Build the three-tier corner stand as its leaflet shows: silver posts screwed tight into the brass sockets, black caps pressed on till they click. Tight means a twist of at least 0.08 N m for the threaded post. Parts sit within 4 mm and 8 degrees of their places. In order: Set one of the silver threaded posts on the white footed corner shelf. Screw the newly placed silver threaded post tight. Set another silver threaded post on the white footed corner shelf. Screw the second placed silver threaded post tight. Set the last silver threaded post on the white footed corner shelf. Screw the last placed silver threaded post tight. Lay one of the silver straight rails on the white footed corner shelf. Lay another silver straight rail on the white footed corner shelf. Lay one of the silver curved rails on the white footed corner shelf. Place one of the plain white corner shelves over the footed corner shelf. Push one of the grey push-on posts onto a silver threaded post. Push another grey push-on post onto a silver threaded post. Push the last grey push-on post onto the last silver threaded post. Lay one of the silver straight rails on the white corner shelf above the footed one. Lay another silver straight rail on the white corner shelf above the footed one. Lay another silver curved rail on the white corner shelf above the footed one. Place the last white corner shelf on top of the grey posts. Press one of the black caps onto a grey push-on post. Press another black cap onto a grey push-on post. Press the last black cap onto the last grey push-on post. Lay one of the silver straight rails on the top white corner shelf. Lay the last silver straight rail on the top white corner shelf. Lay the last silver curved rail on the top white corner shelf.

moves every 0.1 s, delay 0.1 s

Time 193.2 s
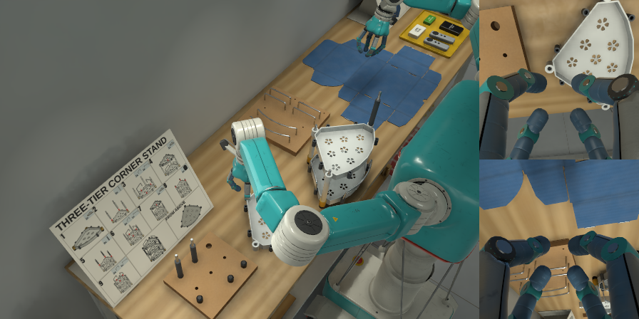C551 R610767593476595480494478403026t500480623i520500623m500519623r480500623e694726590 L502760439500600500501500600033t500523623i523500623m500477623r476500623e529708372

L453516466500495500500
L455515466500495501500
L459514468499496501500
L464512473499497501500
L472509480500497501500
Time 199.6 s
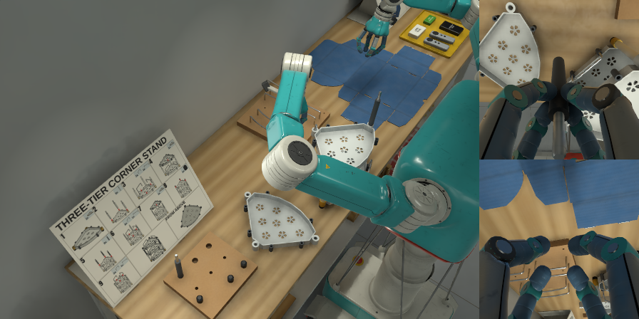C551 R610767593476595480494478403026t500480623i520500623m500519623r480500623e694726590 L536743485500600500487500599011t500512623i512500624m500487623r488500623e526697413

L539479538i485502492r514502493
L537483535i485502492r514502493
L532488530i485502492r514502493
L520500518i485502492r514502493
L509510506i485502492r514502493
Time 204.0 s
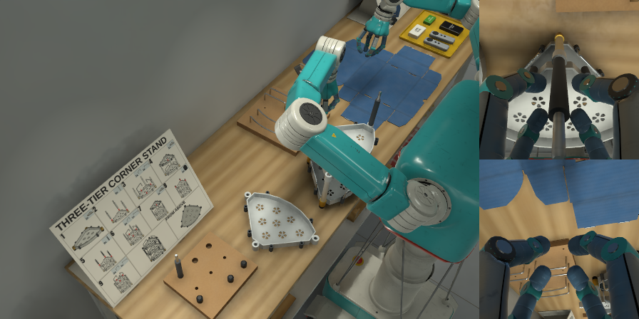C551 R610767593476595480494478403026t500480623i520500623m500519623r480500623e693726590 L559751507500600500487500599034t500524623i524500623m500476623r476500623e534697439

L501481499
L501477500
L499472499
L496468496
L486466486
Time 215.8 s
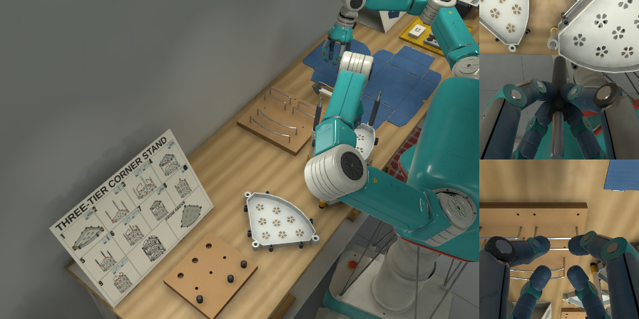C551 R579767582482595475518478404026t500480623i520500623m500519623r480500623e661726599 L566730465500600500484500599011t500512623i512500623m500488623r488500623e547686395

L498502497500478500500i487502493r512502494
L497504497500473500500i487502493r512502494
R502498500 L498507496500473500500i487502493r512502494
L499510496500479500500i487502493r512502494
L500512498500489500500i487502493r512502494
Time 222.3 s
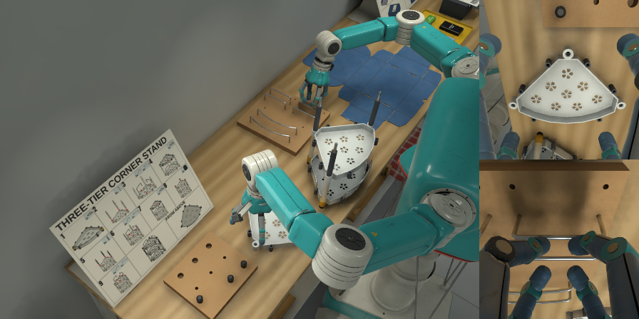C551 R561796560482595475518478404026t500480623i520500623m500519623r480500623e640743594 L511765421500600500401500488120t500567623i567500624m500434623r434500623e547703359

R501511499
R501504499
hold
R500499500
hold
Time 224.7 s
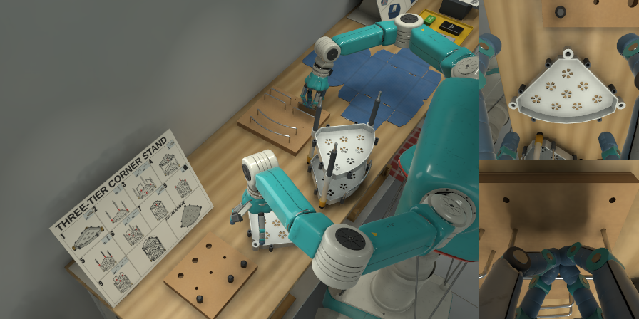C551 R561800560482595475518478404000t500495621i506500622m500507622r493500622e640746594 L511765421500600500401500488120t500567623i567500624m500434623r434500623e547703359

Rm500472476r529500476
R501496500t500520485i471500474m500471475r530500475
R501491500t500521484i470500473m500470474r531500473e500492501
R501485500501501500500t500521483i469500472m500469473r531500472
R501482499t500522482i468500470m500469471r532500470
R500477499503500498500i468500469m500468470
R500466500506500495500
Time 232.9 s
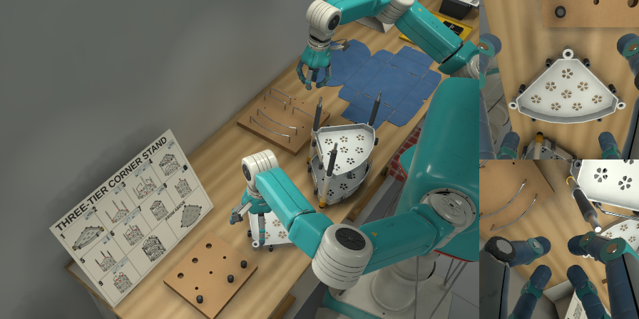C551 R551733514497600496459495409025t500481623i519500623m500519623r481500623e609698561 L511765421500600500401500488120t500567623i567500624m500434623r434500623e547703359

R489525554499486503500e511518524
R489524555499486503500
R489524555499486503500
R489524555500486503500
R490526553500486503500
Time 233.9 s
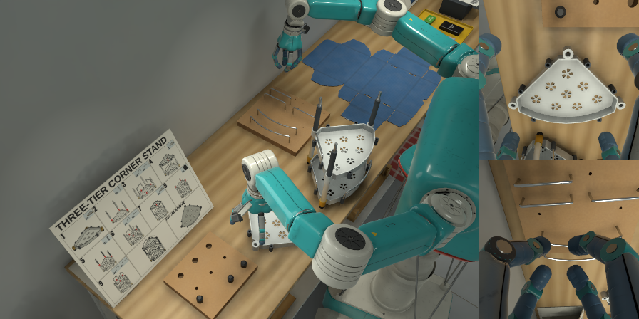C551 R537768573489598484511485402025t500481623i519500623m500519623r481500623e615722578 L511765421500600500401500488120t500567623i567500624m500434623r434500623e547703359

R499542509495497506500
R500530503496499505500
R501517500
R501505499499500501500
R501499499
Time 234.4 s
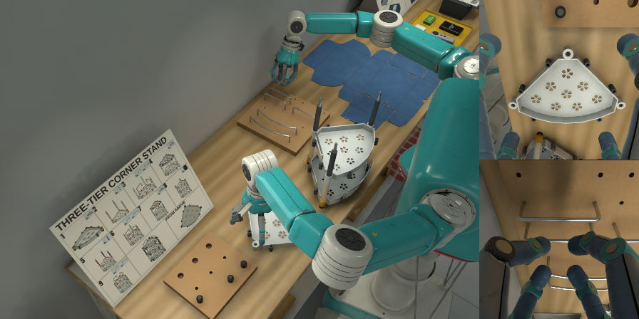C551 R535788578482595475518479404025t500481623i519500623m500519623r481500623e617735581 L511765421500600500401500488120t500567623i567500624m500434623r434500623e547703359

hold
hold
R501505500
R501512500
R501519500
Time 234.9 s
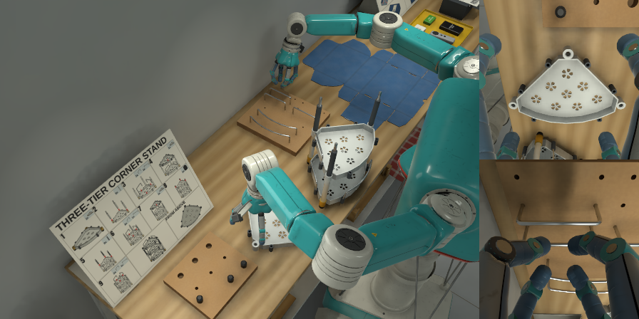C551 R535790578482595475518478404025t500481623i519500623m500519623r481500623e617736581 L511765421500600500401500488120t500567623i567500624m500434623r434500623e547703359

R501522500
R501520499
R500514499
R501507500
hold
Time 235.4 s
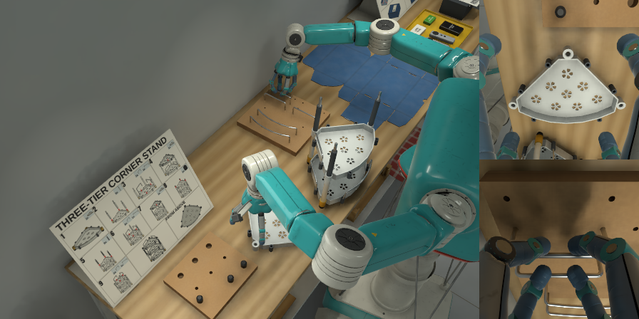C551 R535800578482595475518478404025t500481623i519500623m500519623r481500623e617742580 L511765421500600500401500488120t500567623i567500624m500434623r434500623e547703359

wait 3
Rt500504500i495500500m500495500r505500500
Rt500505500m500494500
Rt500505500i494500500r506500500
Rt500505500i494500500m500494500r506500500
Rt500505500i494500500m500494500r506500500
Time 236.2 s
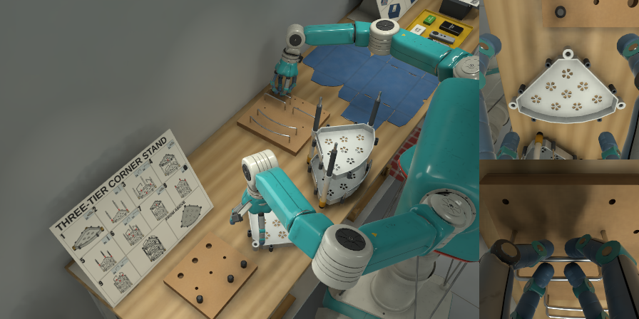C551 R535801578482595475518478404016t500485623i515500623m500515624r485500624e617742580 L511765421500600500401500488120t500567623i567500624m500434623r434500623e547703359

Rt500505500i494500500m500494500r506500500
Rt500505500i494500499m500493499r507500499
Rt500505497i491500495m500490495r510500495
Rt500515489i476500483m500476482r524500482
Rt500524481i466500470m500466469r534500469
Rt500523481i466500468m500466468r534500468
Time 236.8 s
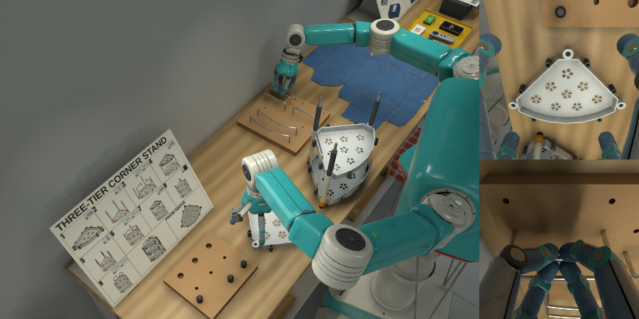C551 R535800578482595475518478404003t500491622i509500623m500508623r492500623e617742580 L511765421500600500401500488120t500567623i567500624m500434623r434500623e547703359

Rt500521483i468500470m500468470r532500470
hold
Ri468500470
Rr532500470
R500499499
R500494499
R501488500e500491501
R501483500
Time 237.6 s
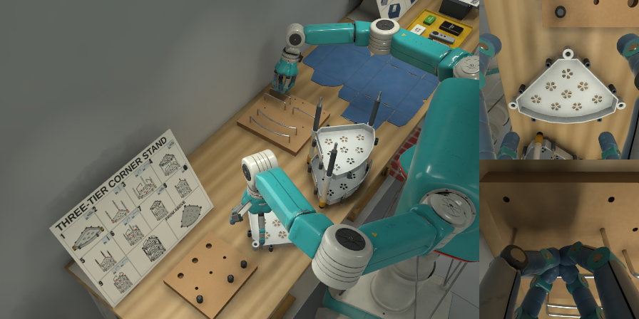C551 R535799578482595475518478404000t500494621i507500622m500506622r494500621e617742580 L511765421500600500401500488120t500567623i567500624m500434623r434500623e547703359

R501481499501500500500
R502476497502499498500
R504469493503498498500
R511463482503495498500
R518461472503491497500
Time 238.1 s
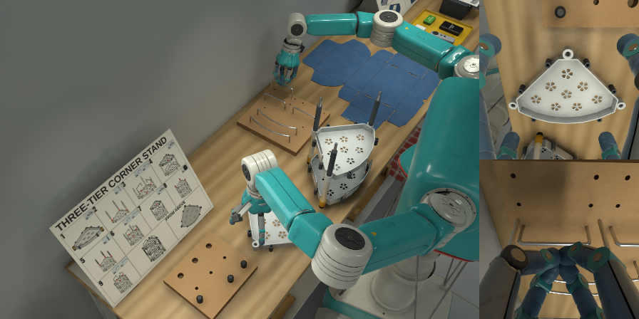C551 R537787576484596478520481404000t500494621i507500622m500506622r494500621e617734581 L511765421501600500401500488120t500567623i567500624m500434623r434500623e547703359

R523466463502488498500e514478510
R527474457500486499500
R529477455499485499500
R529476455499484500500
R529477455498484500500
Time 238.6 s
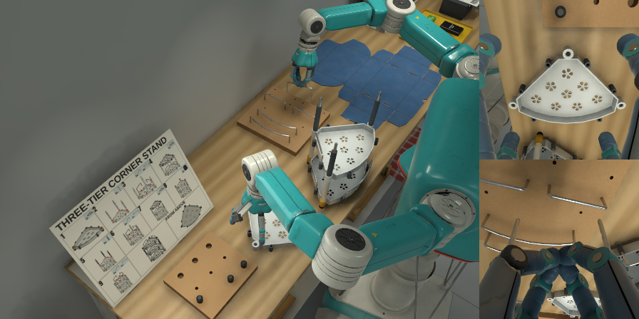C551 R549772557491597478540483410000t500494621i507500622m500506622r494500621e625724586 L511765421501600500401500488120t500567623i567500624m500434623r434500623e547703359

R529477455498485500500e504489501
R529477455498485500500e502487499
R529477455498485500500e500489498
R529477455498485500500e497490496
R528478456498485500500e494489494
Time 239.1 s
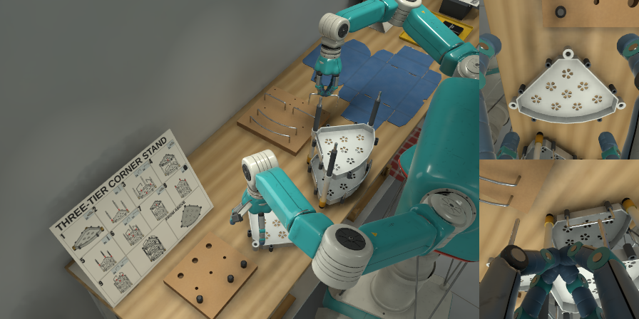C551 R568759531499596473566481427000t500494621i507500621m500506622r494500621e627718587 L511765421500600500401500488120t500567623i567500624m500434623r434500623e547703359

R526482459497486500500e492492493
R522487465497488500500
R514500478498493500500
R506509492499497500500
R502509499
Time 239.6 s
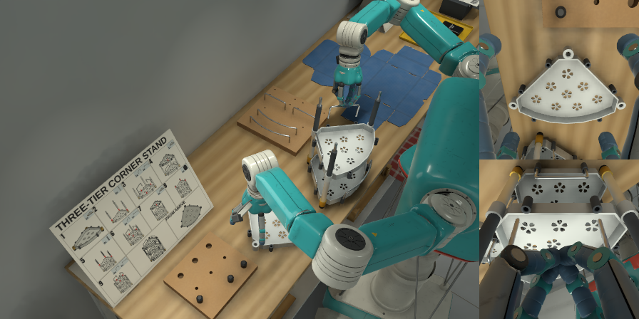C551 R579755514504595471579479443000t500494621i507500621m500506622r494500621e624715584 L511765421500600500401500488120t500567623i567500624m500434623r434500623e547703359

R501502499500500500500
hold
hold
R501502499
R502505498500499500500
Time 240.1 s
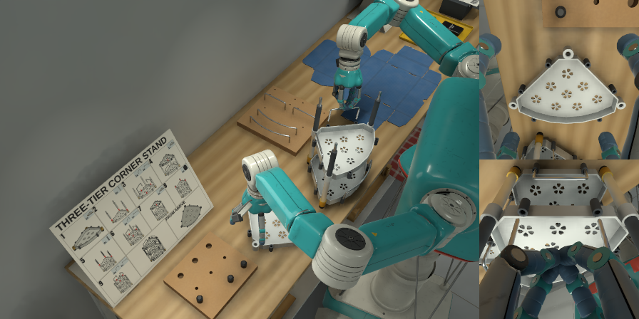C551 R579756513504595470579479443000t500494621i507500621m500506622r494500621e624716584 L511765421500600500401500488120t500567623i567500624m500434623r434500623e547703359

R502506498
R502506499
R501504500
hold
hold
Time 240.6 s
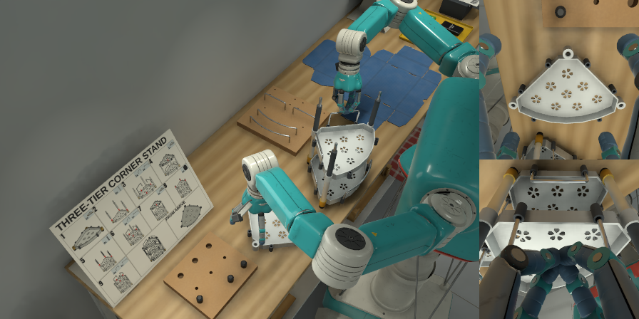C551 R579760513505595470580479444000t500494621i507500621m500506622r494500621e623718584 L511765421500600500401500488120t500567623i567500624m500434623r434500623e547703359

R501498499
hold
R501499499
R501500499
R501502500
R501505500
R501507500
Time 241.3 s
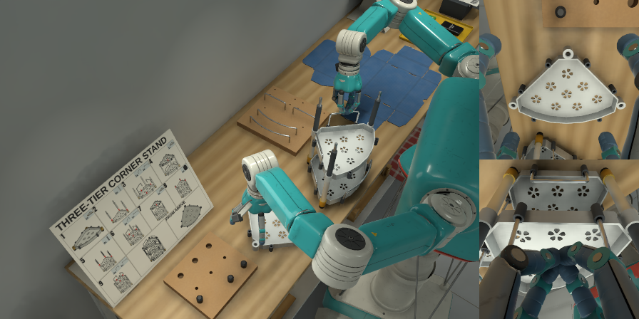C551 R579761513505595470580479444000t500494621i507500621m500506622r494500621e623719584 L511765421500600500401500488120t500567623i567500624m500434623r434500623e547703359

R501507499
R501506499
R501505500
hold
hold
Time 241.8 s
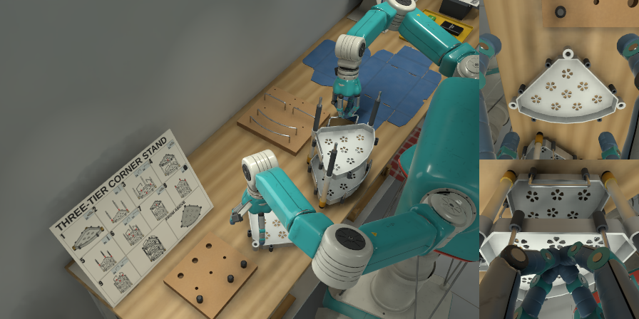C551 R579765513505595470580479444000t500494621i507500621m500506622r494500621e623721585 L511765421500600500401500488120t500567623i567500624m500434623r434500623e547703359

hold
Rt500518486i471500474m500471474r529500474
Rt500507494i485500488m500485488r515500488
Rt500493501i504500499m500505499r495500499
Rt500487503i512500502m500513502r487500502
Rt500486503i514500502m500514502r485500502
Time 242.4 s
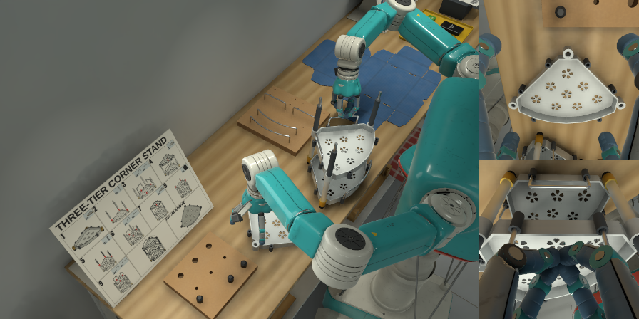C551 R579765513505595470580479444003t500492620i509500621m500508621r492500621e623721585 L511765421500600500401500488120t500567623i567500624m500434623r434500623e547703359

Rt500489503i512500503m500513503r487500503
Rt500497501i505500501m500505501r495500501
Ri501500500m500501500
Ri499500500r501500500
Rm500499500
R501495499r501500500
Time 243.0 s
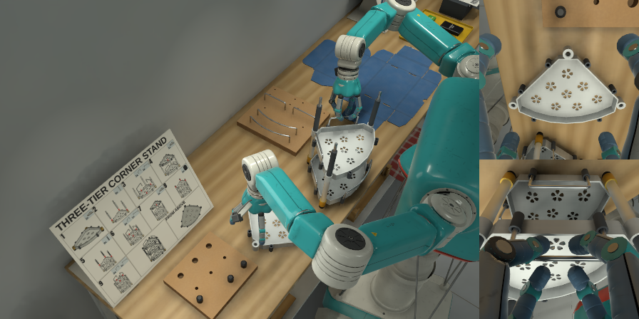C551 R579765513505595470580479444027t500480624i520500623m500520623r480500623e623721585 L511765421500600500401500488120t500567623i567500624m500434623r434500623e547703359

R501488499
R500481500501500501500e500487497
R500475500503500501500e500482496
R498467500506501500500e496476491
R494456502511503500500
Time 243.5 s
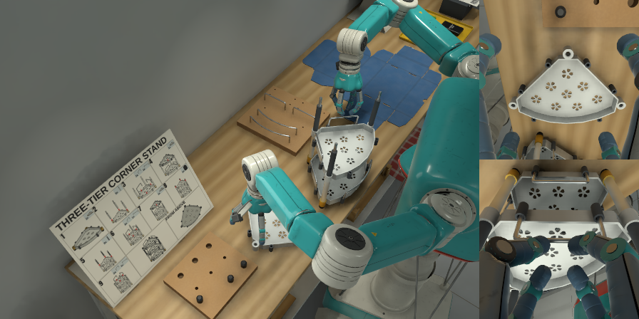C551 R579758513504596472580481443026t500480624i520500623m500520623r481500623e623716584 L511765421500600500401500488120t500567623i567500624m500434623r434500623e547703359

R483459509514509500500
R467473518514516500500
R455494525511520499500
R452512527506521499500
R453523528504521500500e483511488
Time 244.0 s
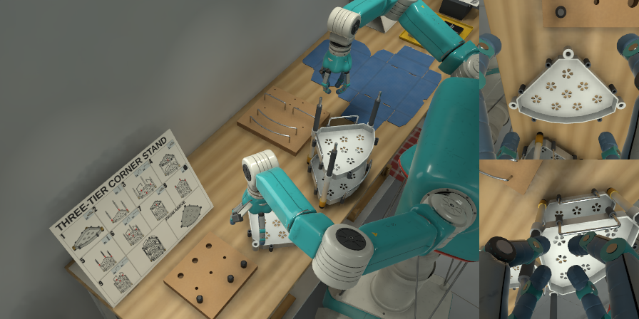C551 R565743520501600493566494425026t500480624i520500623m500520623r481500623e616704573 L511765421500600500401500488120t500567623i567500624m500434623r434500623e547703359

R454527527503520500500e482512486
R455529526502519500500e481515484
R456533525502519501500
R461539523502517501500
R468547519502514501500
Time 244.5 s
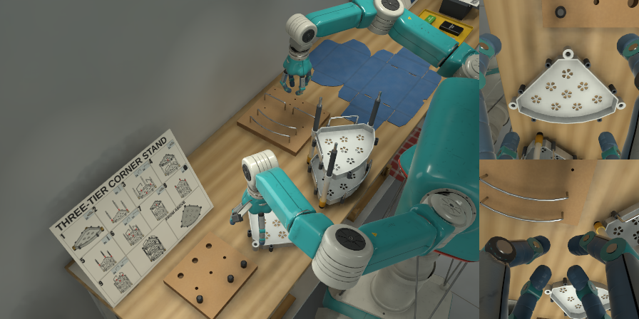C551 R540758535501600498533498406026t500480624i520500623m500520623r481500623e606712564 L511765421500600500401500488120t500567623i567500624m500434623r434500623e547703359

R477551513502510501500
R486551508501506501500
R493543504500503501500
R498531501e497514498
R500517499e499505499
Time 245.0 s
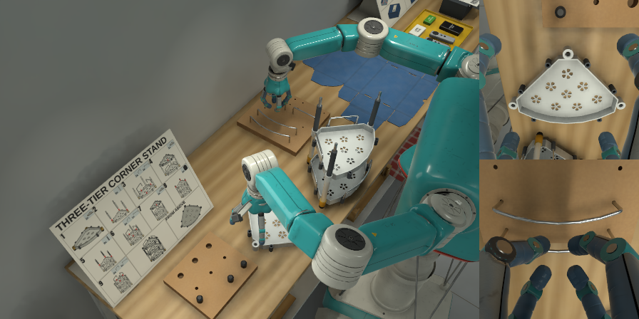C551 R528783541500600500516500401026t500480624i520500623m500520623r481500623e599727558 L511765421500600500401500488120t500567623i567500624m500434623r434500623e547703359

R501506499e499503500
Re501501501
hold
hold
hold
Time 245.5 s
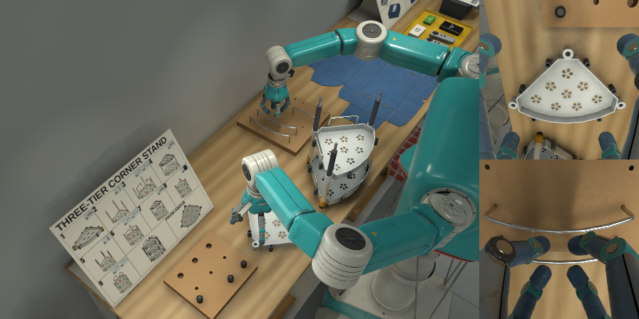C551 R528788541500600500516500401026t500480624i520500623m500520623r481500623e598728557 L511765421500600500401500488120t500567623i567500624m500434623r434500623e547703359

R501504500
R501511500
R501519500
R501523500
R501521500
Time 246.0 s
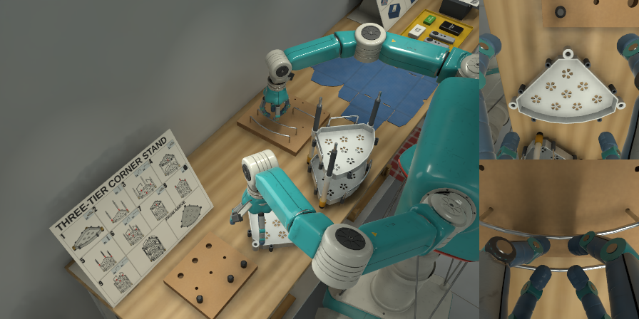C551 R528793541500600500516500401026t500480624i519500623m500520623r481500623e598731557 L511765421500600500401500488120t500567623i567500624m500434623r434500623e547703359

R501515499
R501507499
hold
hold
hold
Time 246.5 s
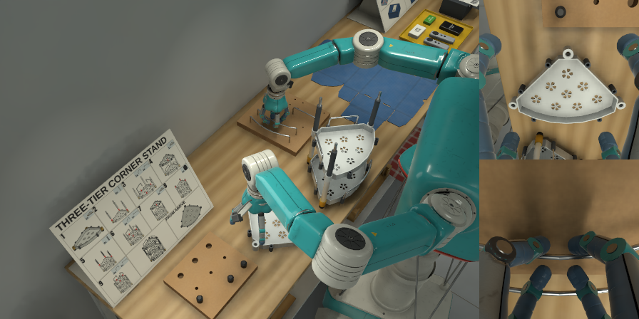C551 R528801541500600500516500401026t500480624i520500623m500520623r481500623e598736557 L511765421500600500401500488120t500567623i567500624m500434623r434500623e547703359

Rt500506500i495500500m500495500r505500500
hold
Rt500506500i495500500m500495500r505500500
Rt500506500i494500500m500494500r505500500
Rt500501499i494500500m500495500r505500500
Ri494500500m500494500r505500500
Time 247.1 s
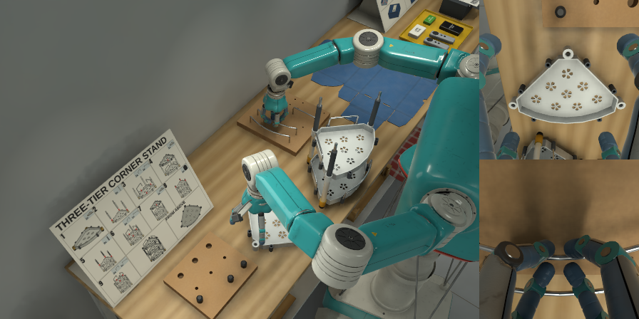C551 R528801541500600500516500401015t500486624i515500624m500514623r486500623e598736557 L511765421500600500401500488120t500567623i567500624m500434623r434500623e547703359

Ri499500499m500494500r506500500
Rm500494500r506500500
Rm500497500r506500500
R501499500500501500500t500506497i488500494m500490494r509500494
R501499500t500516490i473500483m500476482r523500482
